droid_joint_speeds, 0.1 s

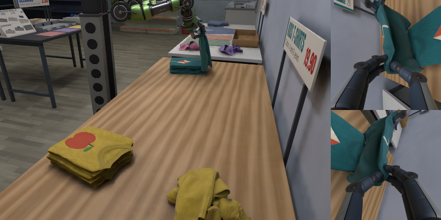R joints -8 -4 109 14 -93 -25, 533 -61 255, 62 56 -55, 51 24 83, 0, tips 0 -12 144, 12 3 146, -12 0 147. L joints -2 -4 109 15 -95 -32, 534 101 254, 62 -56 -55, -51 25 -82, 0, tips 0 14 144, 12 -3 147, -12 -2 145. Torso joints 822. Base. Camera 412 -1583 504, -5 89 -45, 100 6 0

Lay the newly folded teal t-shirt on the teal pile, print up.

[-0.06, -0.25, 0.13, -0.04, 0.16, -0.01, 1.00, 0.000, 0.000, 0.000, 0.000, 0.000, 0.000, 0.000, 0.000, 0.000, -0.03, -0.28, 0.14, -0.04, 0.20, -0.06, 1.00, 0.000, 0.000, 0.000, 0.000, 0.000, 0.000, 0.000, 0.000, 0.000, 0.000, 0.000, 0.000, 0.00]
